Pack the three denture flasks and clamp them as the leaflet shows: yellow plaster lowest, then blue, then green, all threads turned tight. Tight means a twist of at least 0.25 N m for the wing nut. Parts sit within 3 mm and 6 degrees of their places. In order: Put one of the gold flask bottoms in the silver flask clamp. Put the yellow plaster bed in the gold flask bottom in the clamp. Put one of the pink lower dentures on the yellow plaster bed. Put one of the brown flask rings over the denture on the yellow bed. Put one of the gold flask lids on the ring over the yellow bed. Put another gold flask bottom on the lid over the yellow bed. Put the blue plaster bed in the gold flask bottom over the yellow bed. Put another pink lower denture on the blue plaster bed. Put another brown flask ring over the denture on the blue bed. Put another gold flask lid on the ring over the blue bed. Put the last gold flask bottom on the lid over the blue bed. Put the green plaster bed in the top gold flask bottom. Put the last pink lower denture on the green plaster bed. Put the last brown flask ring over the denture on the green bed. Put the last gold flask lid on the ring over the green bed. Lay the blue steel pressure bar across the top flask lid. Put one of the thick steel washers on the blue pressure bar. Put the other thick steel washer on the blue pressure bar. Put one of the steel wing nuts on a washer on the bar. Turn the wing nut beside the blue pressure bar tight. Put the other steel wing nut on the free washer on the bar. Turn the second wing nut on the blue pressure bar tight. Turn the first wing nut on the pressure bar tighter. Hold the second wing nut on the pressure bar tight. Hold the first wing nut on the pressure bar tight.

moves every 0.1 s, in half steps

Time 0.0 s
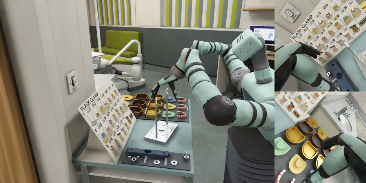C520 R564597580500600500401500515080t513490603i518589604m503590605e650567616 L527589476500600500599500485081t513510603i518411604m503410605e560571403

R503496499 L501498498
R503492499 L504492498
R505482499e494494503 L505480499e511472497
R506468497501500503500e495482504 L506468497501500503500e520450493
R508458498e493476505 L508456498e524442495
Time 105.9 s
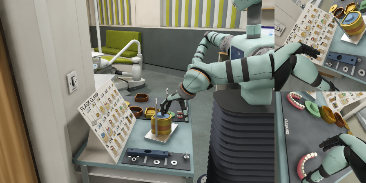C520 R575644611500600500413500451077t513494605i518584606m503584606e632549662 L532592436500600500571500429081t513510603i518411604m503410605e614532397

R502536501
R503530499
R503520499
hold
R502500501
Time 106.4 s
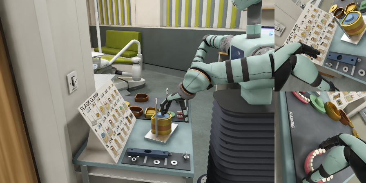C520 R575651611500600500413500450077t513494605i518584606m503584606e631555662 L531592436500600500571500429081t513510603i518411604m503410605e614532397

hold
Rt500504500i500496500m500496500
hold
Rt500504500m500496500
Rt500503500i500497500m500496500
Rt500503500i500497500m500496500
Rt500503500i500497500m500495500
Rt500498500i500497500m500495500
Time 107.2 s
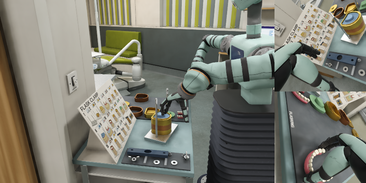C520 R575651611500600500413500450065t513500605i518577606m503577606e630555662 L531592436500600500571500429081t513510603i518411604m503410605e614532397

Rt500502500i499500500m500500499
Rt500508501i500498501m500500499
Rt500515501i500495501m500499500
Ri500493500m500497500
Rt500510500m500495500
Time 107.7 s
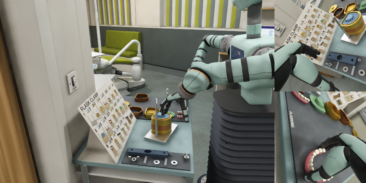C520 R575651611500600500413500450062t513503605i518576606m503578605e630555662 L532592436500600500571500429081t513510603i518411604m503410605e614532397

Ri499493500
Rm501494500
Rt501511500i499493500m501494500
R501488498
R501470498
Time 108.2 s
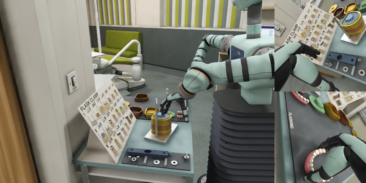C520 R575649611500600500413500450061t513502605i518575606m503576605e630555662 L531592436500600500571500429081t513510603i518411604m503410605e614532397

R492458486500502500500
R474452464
R461450448500502500500
R451452433500506500500
R444456424500506500500
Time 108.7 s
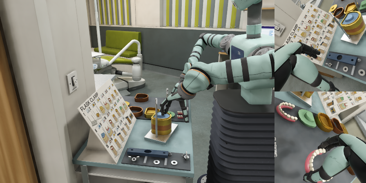C520 R565637598500600500411501454061t513502605i518575606m503576605e623552660 L531592436500600500571500429081t513510603i518411604m503410605e614532397

R444460422499506502500
R444464422499508502500e420524470
R442468421500508500500
R442470421500508500500
R442470421499508502500
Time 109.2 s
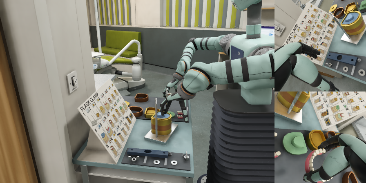C520 R548629576501600500408501460061t513502605i518575606m503576605e601559651 L531592436500600500571500429081t513510603i518411604m503410605e614532397

R442468421499506502500
R443466423499506502500
R443464423499508502500
R443464423500508500500e430492425
R444464422502508501500
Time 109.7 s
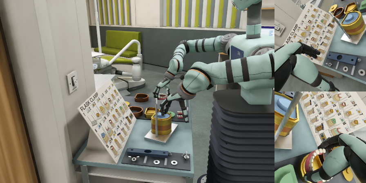C520 R532620554501600500406501467061t513502605i518575606m503576605e581560633 L531592436500600500571500429081t513510603i518411604m503410605e614532397

R445464423501506503500
R446464421499506502500t499511500
R450466418499508502500
R456470415499508502500
R466476411499508502500
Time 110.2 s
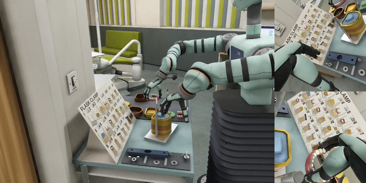C520 R518612530502600501404502473061t512502605i518575606m503576605e567558609 L531592436500600500571500429081t513510603i518411604m503410605e614532397

R485488413498506503500
R509502420498504503500
R533518434499504502500e494510439
R553534447e499516453
R553540464
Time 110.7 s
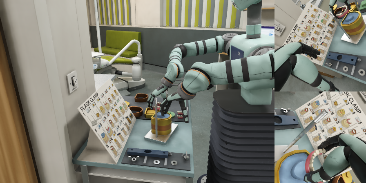C520 R524617511501600500403501477061t512502605i518575606m503576605e564560590 L531592436500600500571500429081t513510603i518411604m503410605e614532397

R537536480
R520524493
R509508501
R503500502t501512500i498494500m502495500
hold
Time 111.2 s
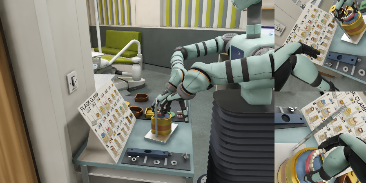C520 R528622509501600500403501477061t512502605i518575606m503577605e565564587 L531592436500600500571500429081t513510603i518411604m503410605e614532397

hold
hold
hold
R501496505
hold
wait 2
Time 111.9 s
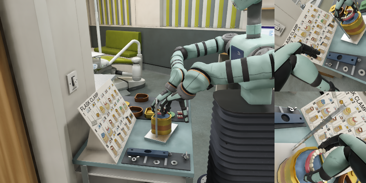C520 R528622509501600500403501477061t512502605i518575606m504577605e565564588 L531592436500600500571500429081t513510603i518411604m503410605e614532397

R504496500501502505500
R503498499501504510500
R503498499503506511500
R503500499504506509500
R502504501501504505500
